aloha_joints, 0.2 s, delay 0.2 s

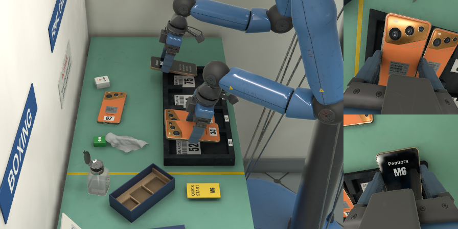R joints -8 -3 105 5 -87 -5, 465 -138 895, 24 13 -96, 24 -97 -7, 78. L joints -15 -30 124 -3 -79 32, 306 170 882, 26 -1 -96, 28 -96 9, 78. Torso joints 781. Base. Camera 106 1387 1965, 16 -75 -64, -97 -23 2
[-0.259, -0.516, 2.161, -0.059, -1.386, 0.559, 0.83, -0.147, -0.058, 1.835, 0.092, -1.515, -0.082, 0.83, 0.781, 0.000, 0.000, 0.000]

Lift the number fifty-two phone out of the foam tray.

[-0.577, -0.353, 2.098, -0.119, -1.567, 0.846, 0.72, 0.167, -0.031, 1.881, 0.547, -1.766, -0.219, 0.72, 0.781, 0.000, 0.000, 0.000]
